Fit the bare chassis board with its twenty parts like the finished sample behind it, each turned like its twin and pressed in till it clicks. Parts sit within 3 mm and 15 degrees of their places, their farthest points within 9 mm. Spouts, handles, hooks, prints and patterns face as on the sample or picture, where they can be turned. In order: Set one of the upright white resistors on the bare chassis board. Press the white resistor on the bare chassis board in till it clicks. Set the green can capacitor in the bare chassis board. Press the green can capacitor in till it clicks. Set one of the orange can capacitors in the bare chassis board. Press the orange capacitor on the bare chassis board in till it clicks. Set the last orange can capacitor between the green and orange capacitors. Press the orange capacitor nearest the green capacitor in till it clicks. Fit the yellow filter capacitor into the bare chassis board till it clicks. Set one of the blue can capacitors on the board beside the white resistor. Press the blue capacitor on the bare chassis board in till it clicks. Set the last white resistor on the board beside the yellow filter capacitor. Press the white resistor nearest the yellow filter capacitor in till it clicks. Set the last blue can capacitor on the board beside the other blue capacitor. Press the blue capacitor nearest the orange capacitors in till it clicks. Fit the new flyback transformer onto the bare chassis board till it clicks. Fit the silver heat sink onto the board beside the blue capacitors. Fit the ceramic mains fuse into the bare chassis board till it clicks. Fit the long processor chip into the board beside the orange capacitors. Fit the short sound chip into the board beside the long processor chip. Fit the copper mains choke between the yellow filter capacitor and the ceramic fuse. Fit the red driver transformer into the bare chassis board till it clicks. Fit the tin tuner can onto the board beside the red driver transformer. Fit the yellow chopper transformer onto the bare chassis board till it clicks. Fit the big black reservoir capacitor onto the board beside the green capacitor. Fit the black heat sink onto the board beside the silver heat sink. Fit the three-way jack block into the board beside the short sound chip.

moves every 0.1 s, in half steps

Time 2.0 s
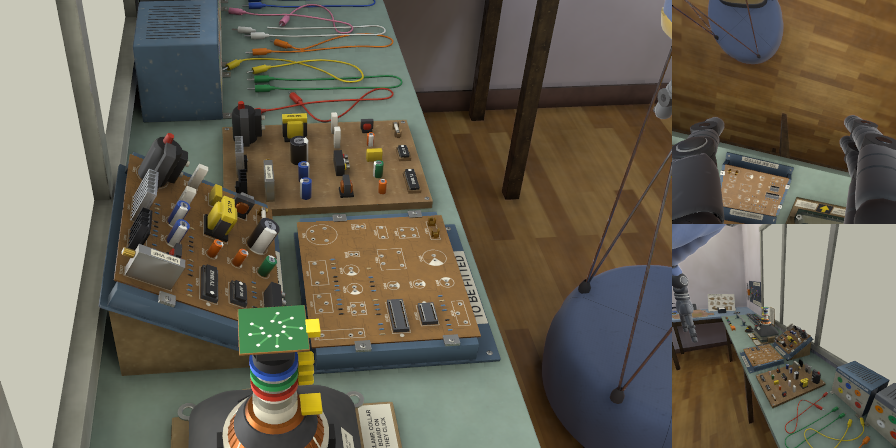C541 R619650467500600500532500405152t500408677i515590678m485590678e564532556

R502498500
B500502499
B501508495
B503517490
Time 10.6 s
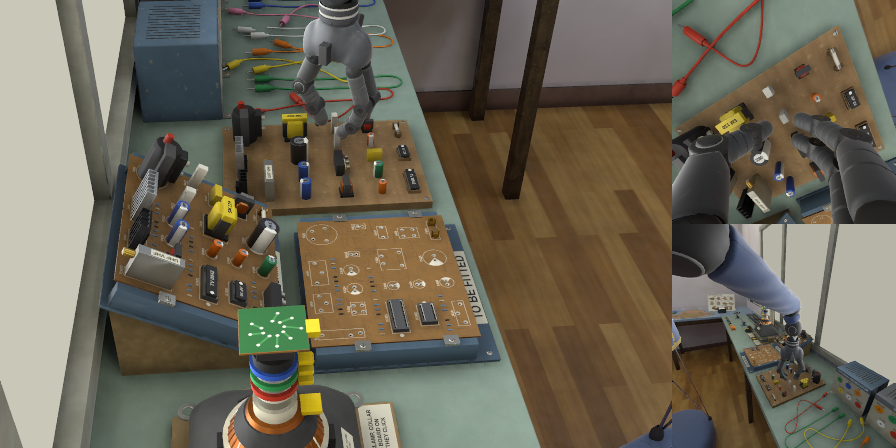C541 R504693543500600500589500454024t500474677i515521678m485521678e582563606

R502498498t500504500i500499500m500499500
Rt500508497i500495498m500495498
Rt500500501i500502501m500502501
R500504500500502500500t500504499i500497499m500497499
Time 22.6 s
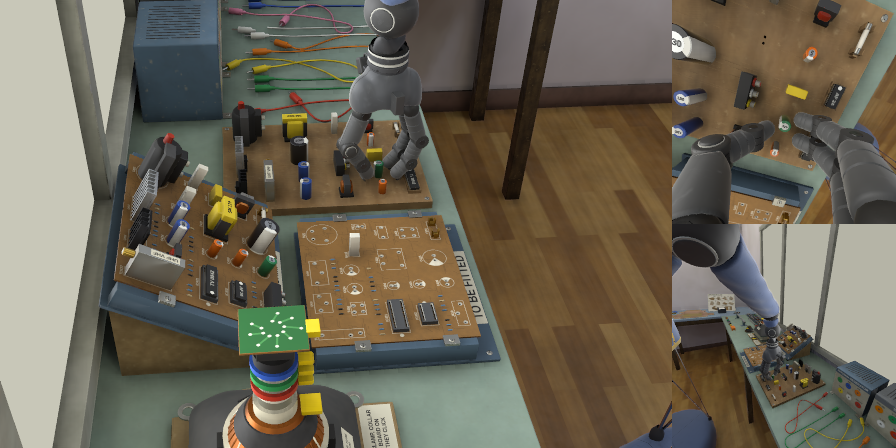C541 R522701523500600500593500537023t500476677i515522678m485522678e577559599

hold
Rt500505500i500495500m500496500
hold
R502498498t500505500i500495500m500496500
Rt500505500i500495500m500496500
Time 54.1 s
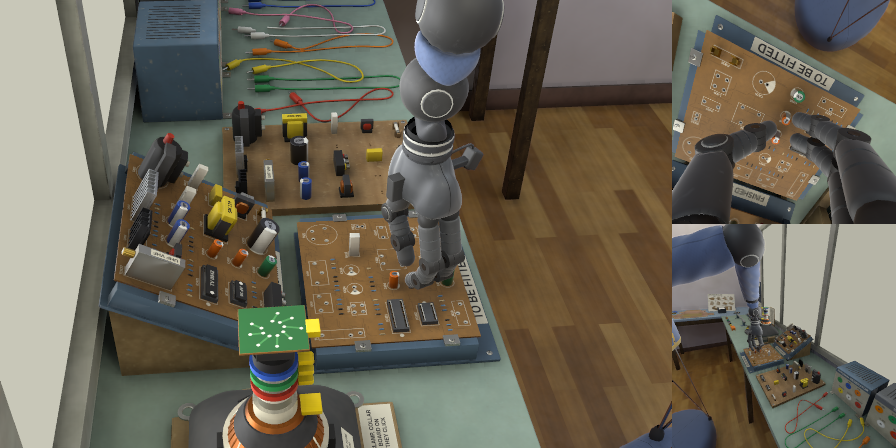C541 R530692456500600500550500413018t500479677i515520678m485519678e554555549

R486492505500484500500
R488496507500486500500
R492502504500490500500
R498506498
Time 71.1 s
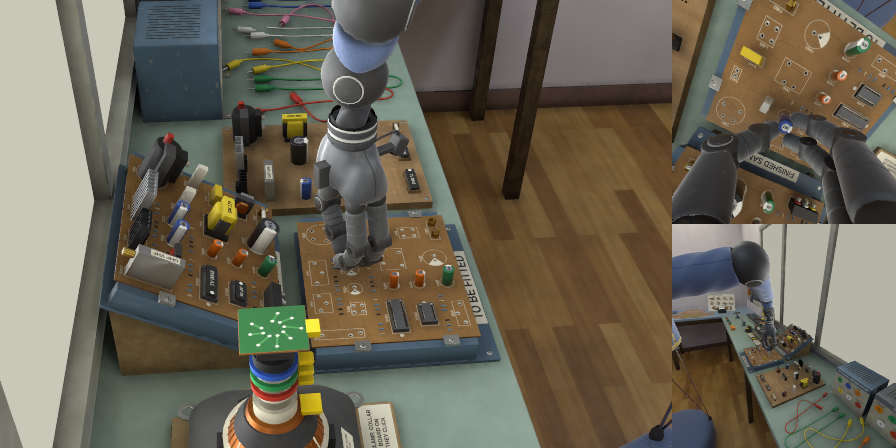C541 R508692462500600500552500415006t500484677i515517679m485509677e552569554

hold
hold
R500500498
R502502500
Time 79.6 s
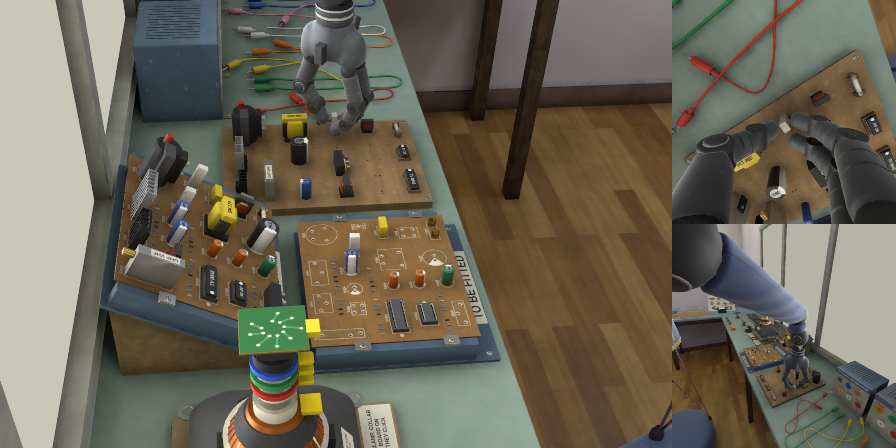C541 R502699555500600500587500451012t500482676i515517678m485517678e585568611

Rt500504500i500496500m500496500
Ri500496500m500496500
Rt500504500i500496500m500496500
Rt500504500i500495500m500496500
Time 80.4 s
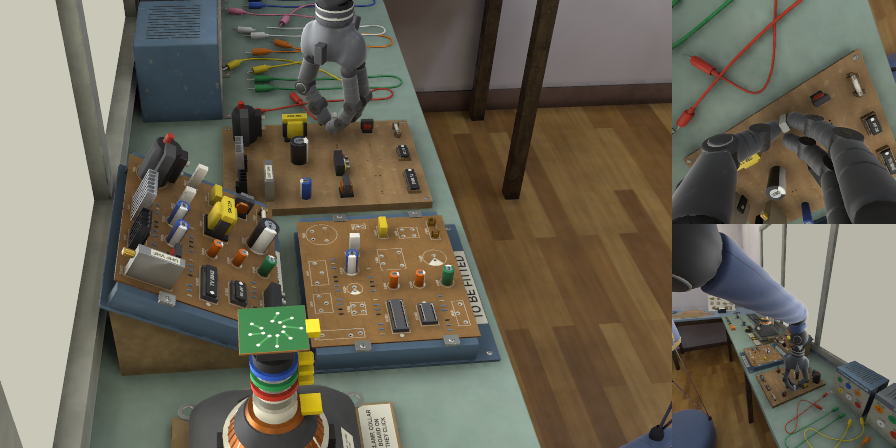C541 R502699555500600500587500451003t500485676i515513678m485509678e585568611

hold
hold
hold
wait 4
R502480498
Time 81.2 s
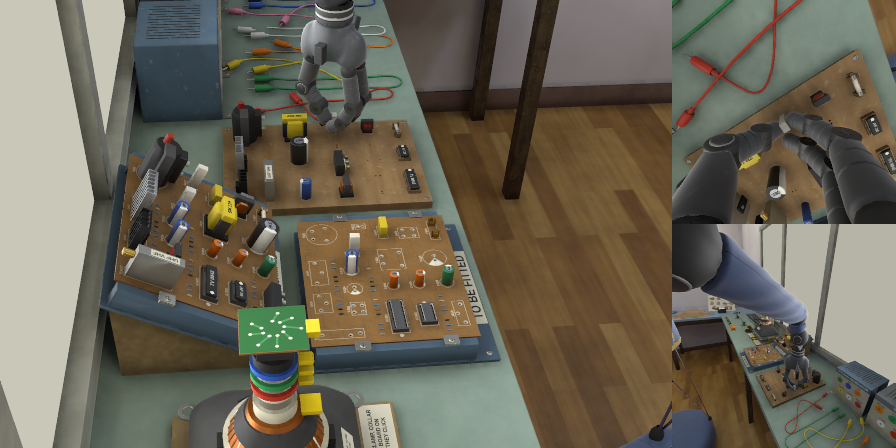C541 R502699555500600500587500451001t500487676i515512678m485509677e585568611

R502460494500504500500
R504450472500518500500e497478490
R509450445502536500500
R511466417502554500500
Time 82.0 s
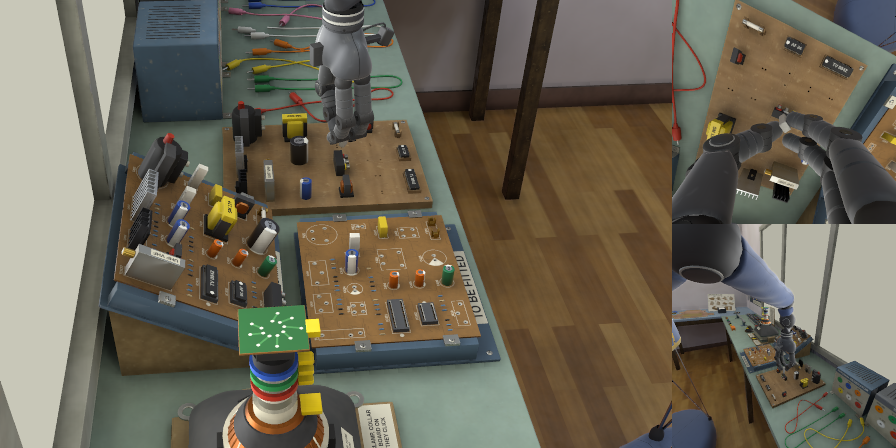C541 R506688526500600500538500407001t500487676i515512678m485509677e576565600

R518494391500572500500e457522452
R516496391500574500500e457522448
R516498389500576500500e454524441
R514498397500568500500e460504438
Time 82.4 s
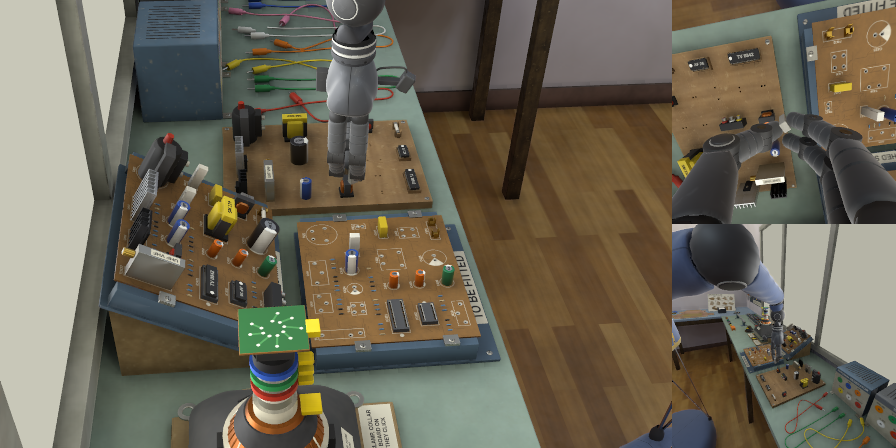C541 R509688502500600501482501402001t500487676i515512678m485509677e566569587

R513500409498556500500e468476432
R510508433498538500500e479466443
R506514460498518500500e486484463
R503514482498506500500
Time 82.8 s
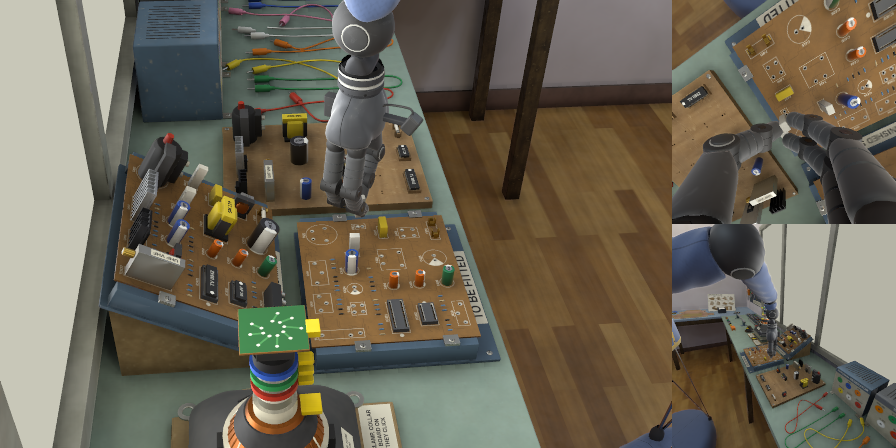C541 R511690487500600500454501411001t500487676i515512679m485509677e561564575

hold
hold
hold
R504500498
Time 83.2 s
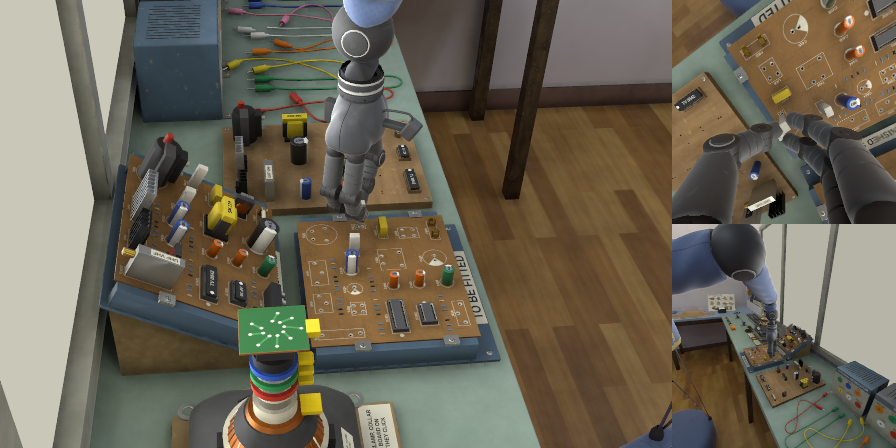C541 R511691487500600500453500412001t500487676i515512679m485509677e561564575

R504504498
R502506500
R502506500
R502504498
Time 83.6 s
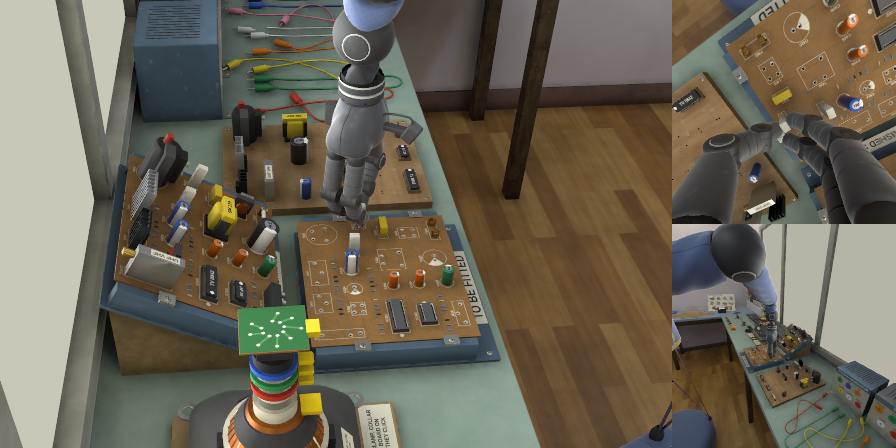C541 R511693487500600500453500412001t500487676i515512679m485509677e560565575

R502502498
R502500498
hold
hold
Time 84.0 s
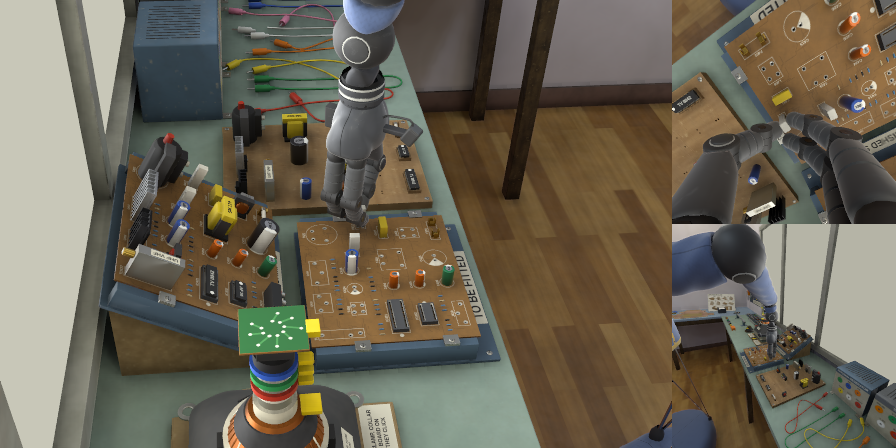C541 R511693487500600500453500412001t500487676i515512679m485509677e560566575

R502498498t500501500i500498499
R502500498t500499500i500499500
Rt500499500i500502500m500502500
Rt500497500i500503500m500503500
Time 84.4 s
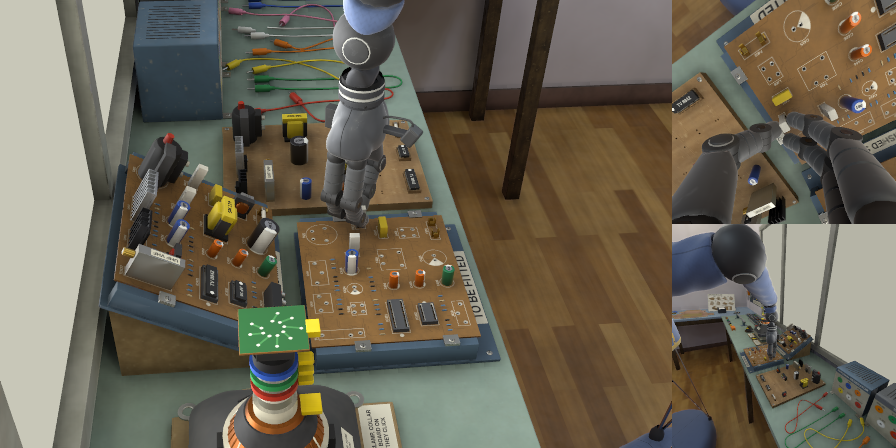C541 R512694487500600500453500412003t500486676i515513679m485510677e560566575

Rt500496500i500504500m500505500
Rt500495500i500506500m500506501
Ri500504500m500506501
hold
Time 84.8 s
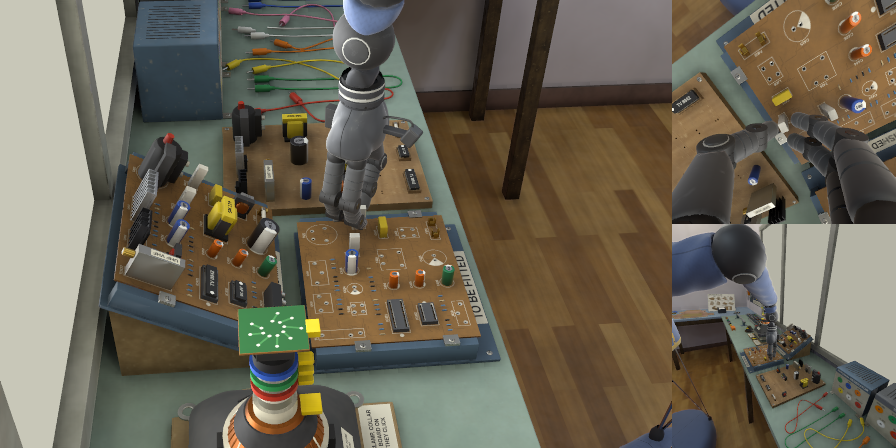C541 R511694487500600500453500411014t500481676i515518679m485516677e560566575

Rt500499500
Rm500502500
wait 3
R502496498
R502490498
R500484498
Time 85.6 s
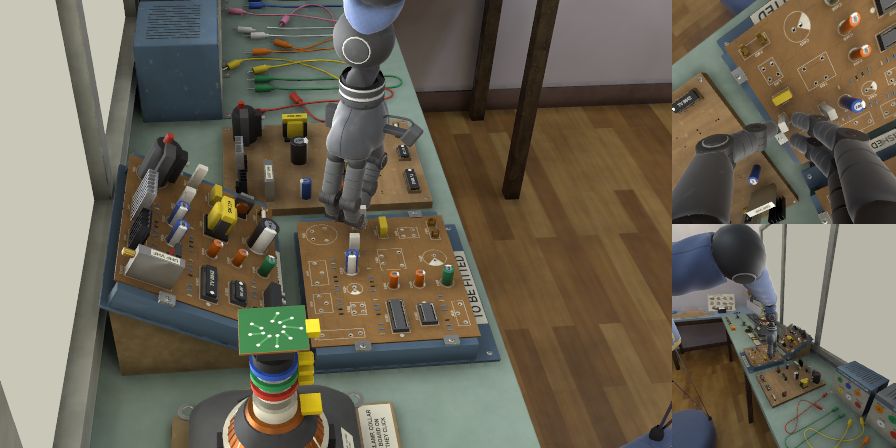C541 R512693487500600500453500411016t500480676i515519679m485519678e560566575

R500478500
R502474502
R504476506
R503482512
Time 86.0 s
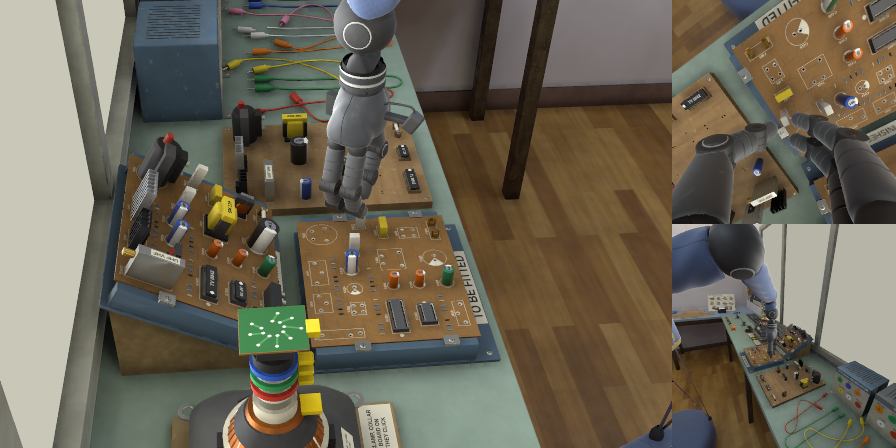C541 R512688488500600499453500411016t500480676i515519679m485519678e562563576

R503490516
R503496516
R503502510
R502506500e498502496
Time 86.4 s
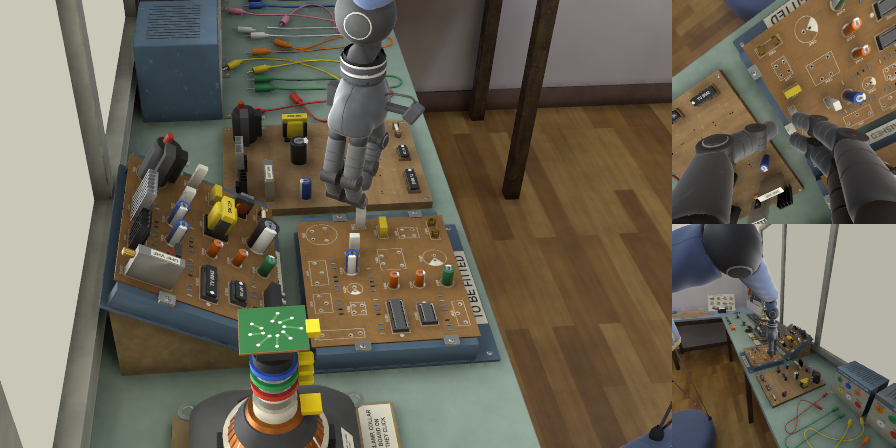C541 R512688491500600499453500411016t500480676i515519679m485519678e563563579

R502510496
R500512494i500501500
R500516494
R500520494502500500500i500504502
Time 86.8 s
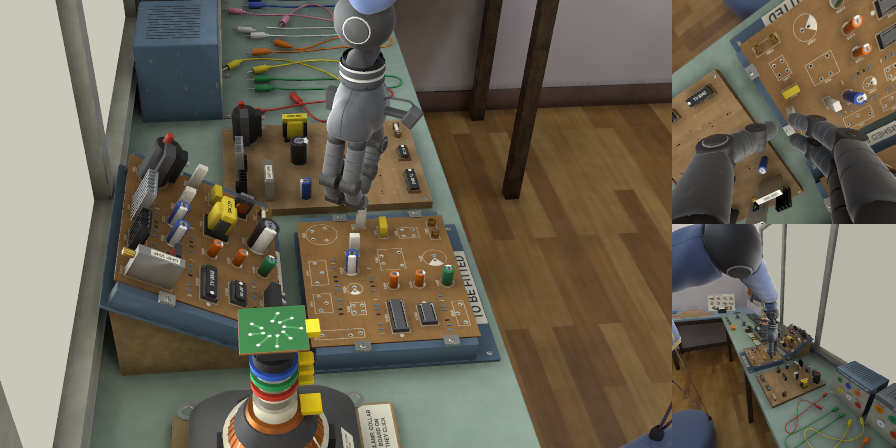C541 R512689491500600499453499411014t500480676i515514676m485519678e563563578

R502520496i500506503
R504522500i500508505
Ri500510506
Ri500511508
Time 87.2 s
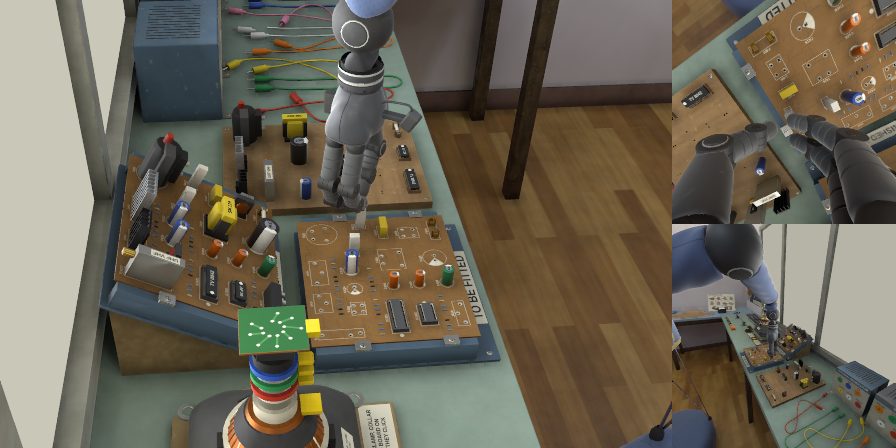C541 R511690490500600499453499412013t500480676i515513673m485519678e562564578

Ri500513508
Ri500514509
Ri500515509
R504514502t500495500i500522509m500504500
R504502502i500525509
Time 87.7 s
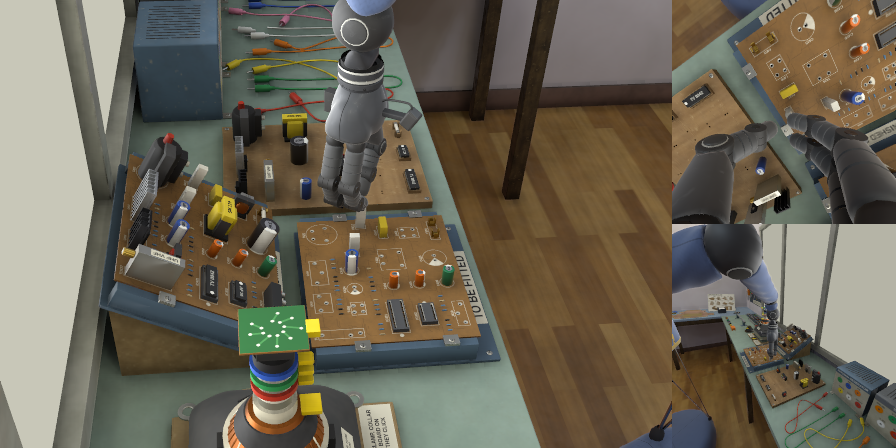C541 R511689490500600499453499412015t500479677i515514675m485519678e563564578

R498490504i500525508
R488482509502498502500t500499500i500525507
R471486526502480502500i500517503
R451498549502454500500i500492497e504486502
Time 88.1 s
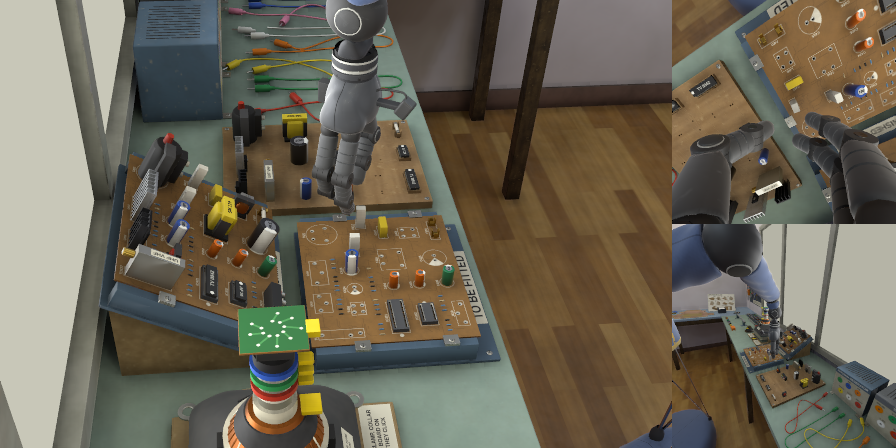C541 R508687494500600500459500409032t500475677i515539683m485522678e564562579

R437512562500438500500i500485495e502490500
R432518564500430502500i500487496e500496498
R443522555500442502500
R462524538502466502500
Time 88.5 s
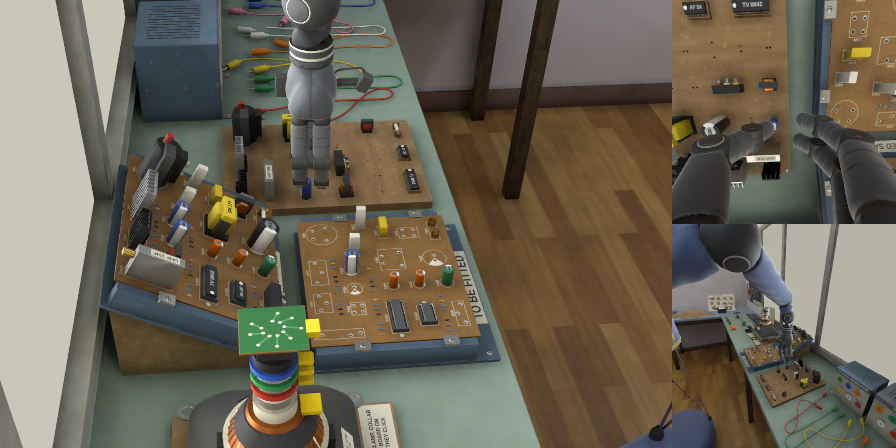C541 R495690506501600500501500400026t500475677i515525679m485522678e564560579

R481520519502486502500
hold
R500498500
hold
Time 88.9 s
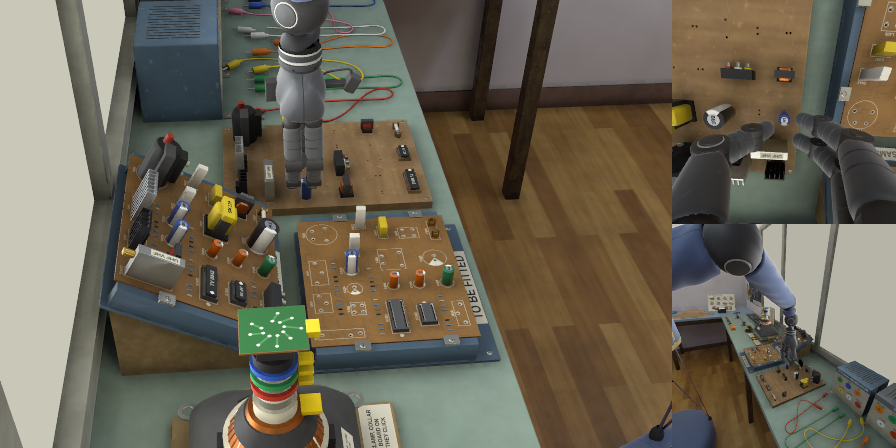C541 R491694510500600500512500401025t500475677i515524679m485522678e563562578

R502498498500500500500
hold
R502502498
R502510498
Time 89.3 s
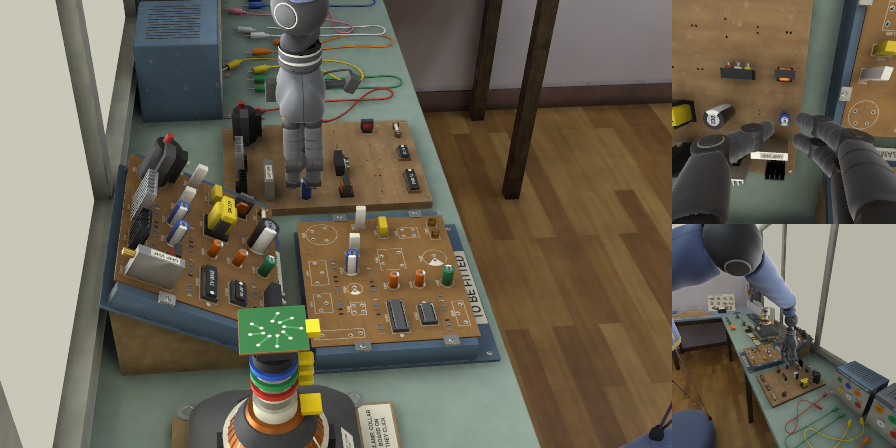C541 R491694510500600500512500401025t500475677i515524679m485522678e563562578

R502518498
R502522498
R502520498
R502512498
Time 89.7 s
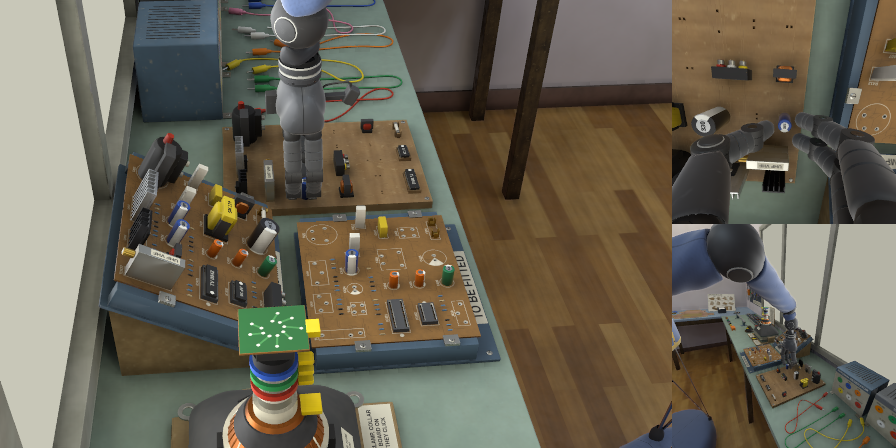C541 R491699510500600500512500401025t500475677i515524679m485522678e562565578

R502506498
hold
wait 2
Rt500505500i500494499m500496500
hold
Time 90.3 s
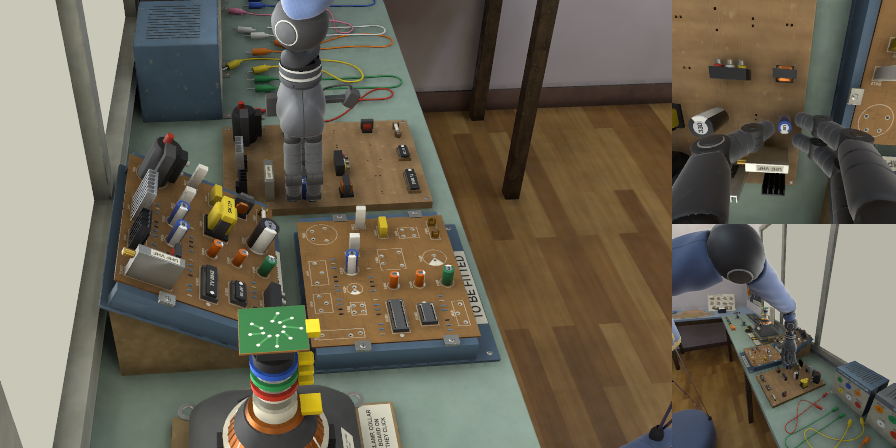C541 R491700510500600500512500401023t500477677i515523678m485522678e562566578

Rt500505500i500494500m500496500
Rt500505500i500495500m500496500
Rt500505500i500495500m500496500
Rt500502500i500498500m500496500
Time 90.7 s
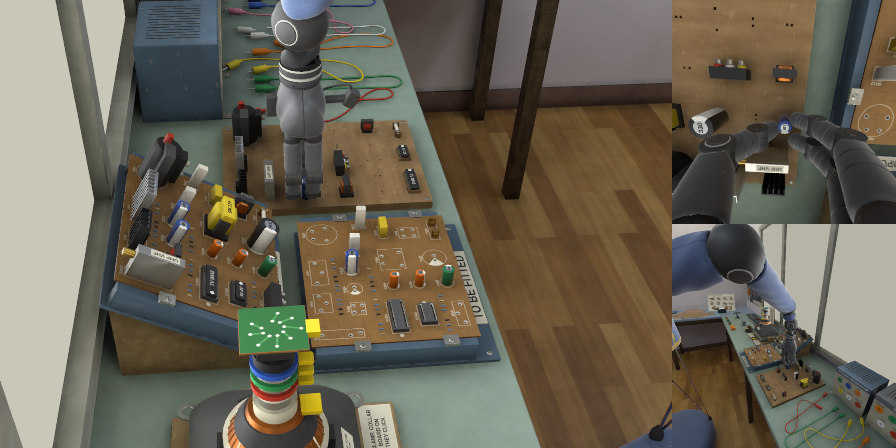C541 R491700510500600500512500401011t500483677i515517678m485517678e562566578

Rt500499500i500500499m500496501
Ri500500499m500496500
R502498500m500495500
Rm500494500
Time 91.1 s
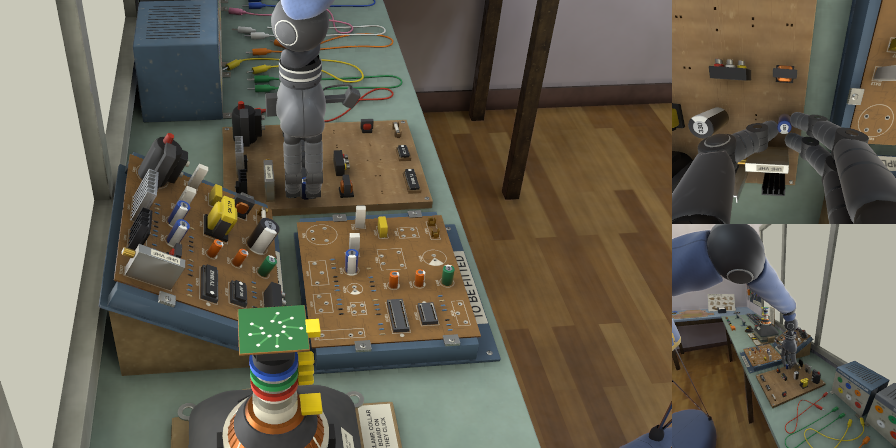C541 R491700510500600500512500401011t500481677i515517678m485513678e562566578

Rm500495500
Rt500504499i500498500m500499499
hold
Rt500505498i500497499m500500499
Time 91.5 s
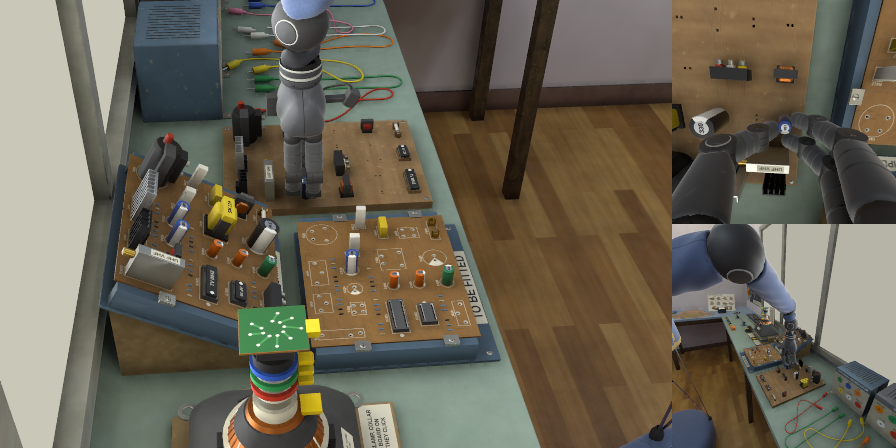C541 R491700510500600500512500401007t500483677i515517678m485508677e562566578

Rt500503499i500496499
hold
hold
hold
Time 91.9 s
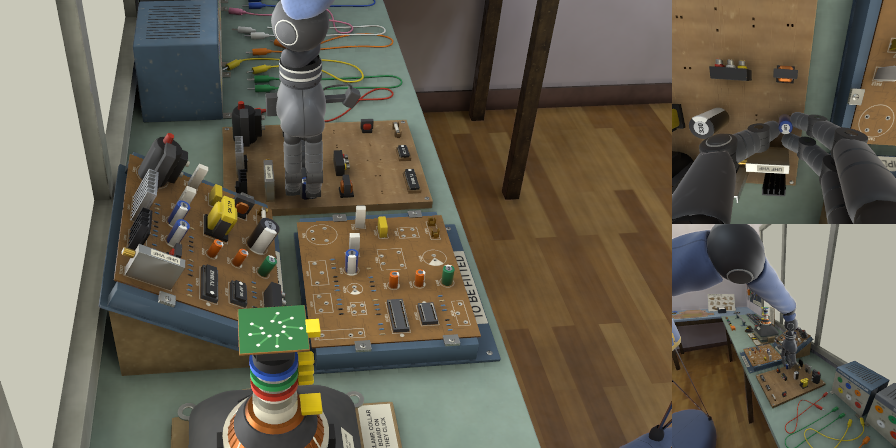C541 R491700510500600500512500401006t500484676i515517678m485508677e562566578

R502478498e502488496
R502458494500496500500
R507440480500482500500
R514434461500466500500
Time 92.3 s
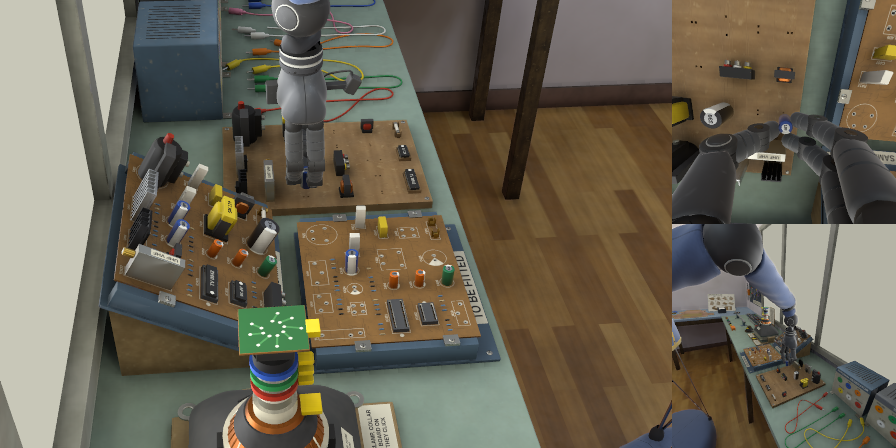C541 R491694510500600500515500401006t500484676i515517678m485508677e563560578

R522446431500448500500e496454458
R533468406500436500500e484462439
R536482394502430500500e480470429
R538486392500428500500e480474427
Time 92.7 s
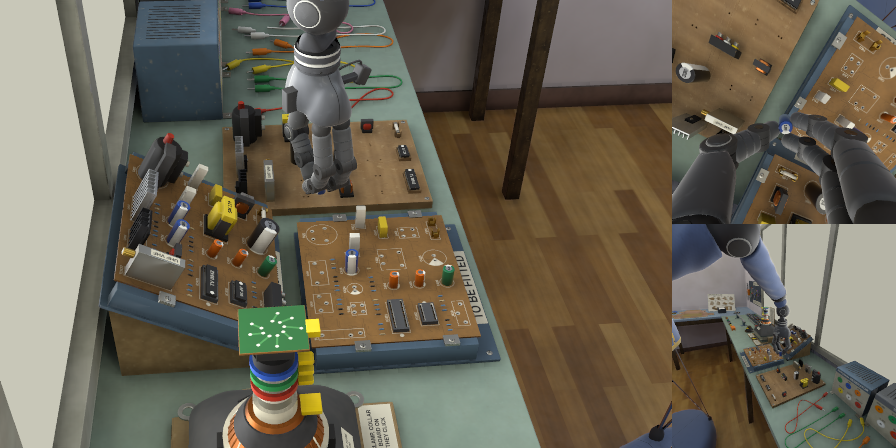C541 R498685490500600500560501420006t500484676i515517678m485508677e561550566

R538486392500430500500e482476425
R538486394500430500500e483478423
R536488392498430498500e485480419
R536494394498430498500e487482419
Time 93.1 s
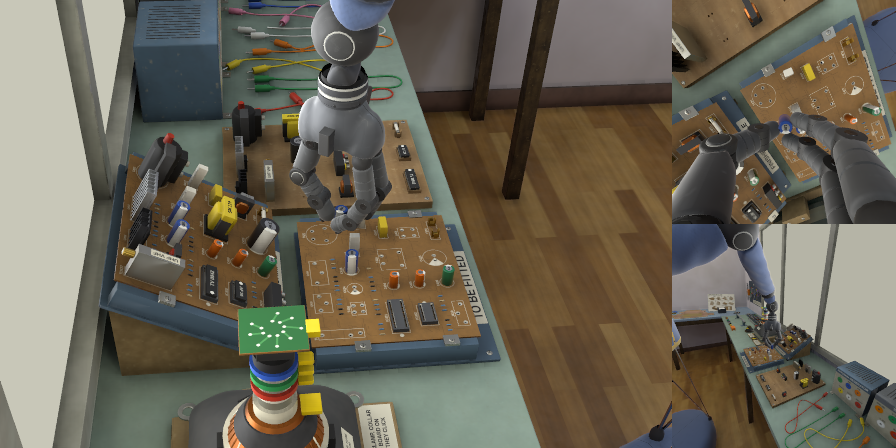C541 R506682467500600500593500463006t500484676i515517678m485508677e558544548

R531516414500438500500
R522536437500452500500
R512542465498472500500
R505538486498488500500
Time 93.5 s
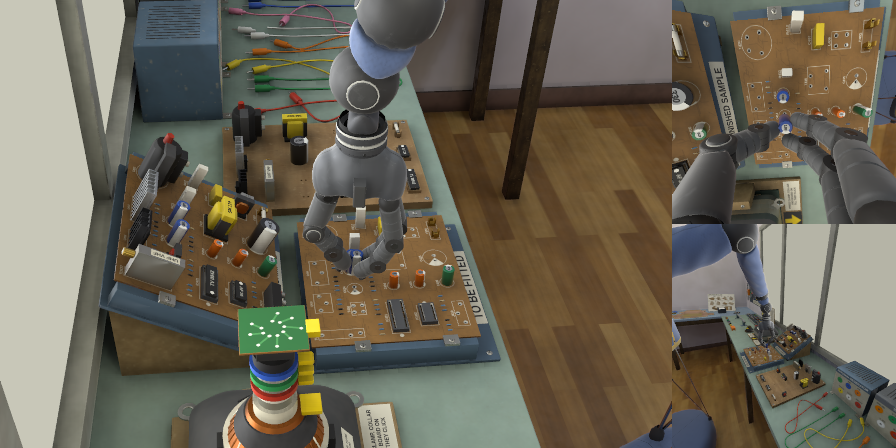C541 R511689452500600501600500499006t500484676i515517678m485508677e555545535

R504520498
R502504498
hold
hold
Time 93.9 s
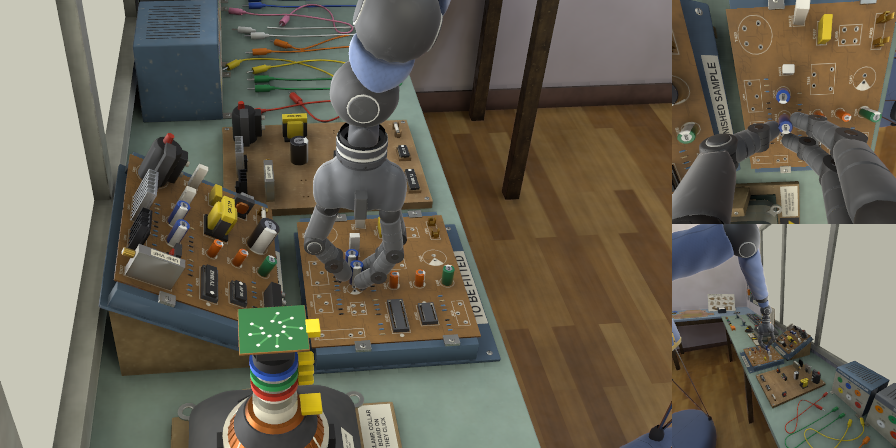C541 R511692452500600500600500500006t500484676i515517678m485508677e554547535

R502500498
R502504498
R502506498
R502506498
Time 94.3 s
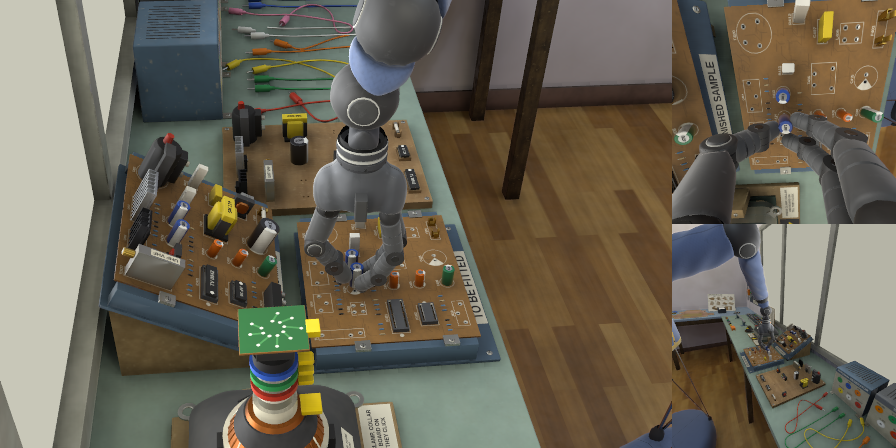C541 R511693452500600500600500500006t500484676i515517678m485508677e554548535

R502506498
R502504500
hold
R502498498
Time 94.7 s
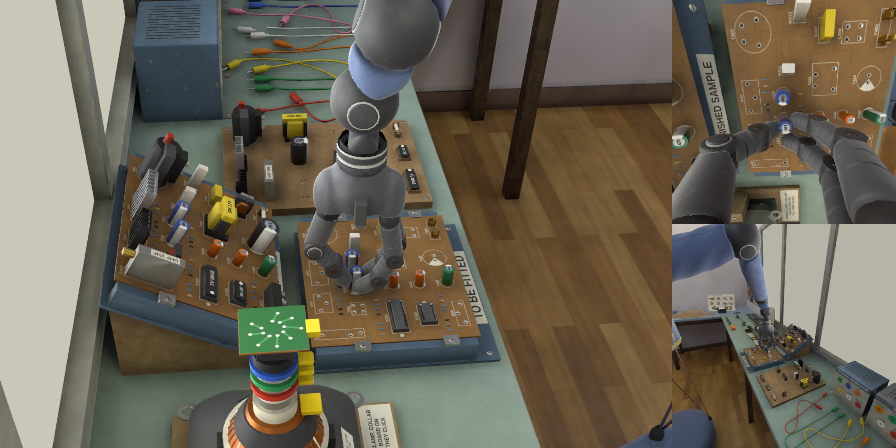C541 R511694452500600500600500500006t500484676i515517678m485508677e554549535

hold
hold
Rt500501500
Ri500499500
